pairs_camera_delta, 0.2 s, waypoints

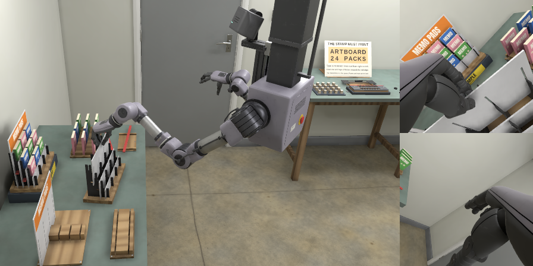R 57 -260 2255, -40 44 80, -79 -60 -6, 96, tips 15 -12 123, 26 105 124, 5 106 125, -16 106 122, -40 102 103. L -450 42 1823, -19 85 48, 97 24 -5, 0, tips 15 -38 124, 21 -52 125, 5 -51 126, -11 -50 121, -29 -52 109. Base. Camera 1189, 6 -87 -50

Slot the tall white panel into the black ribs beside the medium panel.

R: position x=+0 y=+0 z=+0 thumb thumb_x=+0 thumb_y=+0 thumb_z=+0 index index_x=+0 index_y=+0 index_z=+0 ring ring_x=+0 ring_y=+0 ring_z=+0 | L: position x=-1 y=+21 z=+12 rotation rx=+0.0 ry=+0.0 rz=+0.1 grip=+1 thumb thumb_x=+1 thumb_y=-10 thumb_z=-4 index index_x=+0 index_y=+5 index_z=-2 middle middle_x=+0 middle_y=+4 middle_z=-2 ring ring_x=+0 ring_y=+0 ring_z=+0 little little_x=+0 little_y=+0 little_z=+0 | base forward=+0 left=+0 turn_left=+0.0
